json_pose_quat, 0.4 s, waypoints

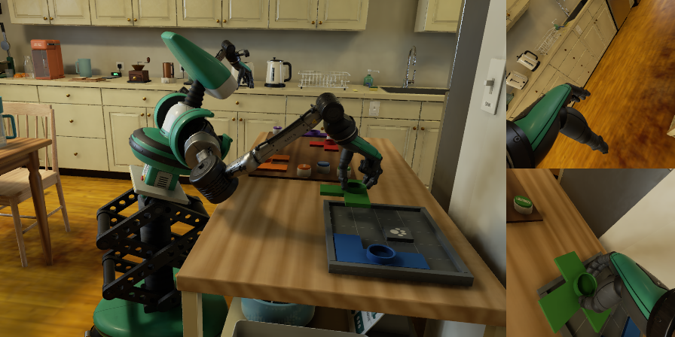R 401 -640 953, 0 1 -100, 100 -3 0, 47, tips 16 15 124, 24 77 125, 6 76 125, -10 42 56, -22 41 51. L 510 509 1058, 0 0 -100, -87 -49 0, 96, tips 15 12 123, 21 -106 124, 4 -106 125, -12 -107 122, -28 -104 102. Base. Camera -161 -1382 1284, 34 89 -32, 94 -35 2
{"right": {"position": [0.401, -0.640, 0.953], "rotation": [0.003, -0.716, -0.698, -0.001], "gripper": 0.047, "thumb": [0.016, 0.015, 0.124], "index": [0.024, 0.077, 0.125], "middle": [0.006, 0.076, 0.125], "ring": [-0.010, 0.042, 0.056], "little": [-0.022, 0.041, 0.051]}, "left": {"position": [0.510, 0.509, 1.058], "rotation": [0.000, -0.862, 0.506, 0.000], "gripper": 0.096, "thumb": [0.015, 0.012, 0.123], "index": [0.021, -0.106, 0.124], "middle": [0.004, -0.106, 0.125], "ring": [-0.012, -0.107, 0.122], "little": [-0.028, -0.104, 0.102]}, "base": [0.000, 0.000, 0.000]}

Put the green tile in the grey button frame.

{"right": {"position": [0.380, -0.730, 0.951], "rotation": [0.000, -0.704, -0.710, 0.002], "gripper": 0.032, "thumb": [0.017, 0.036, 0.120], "index": [0.023, 0.066, 0.124], "middle": [0.006, 0.066, 0.122], "little": [-0.021, 0.041, 0.052]}, "left": {"position": [0.510, 0.510, 1.058]}}
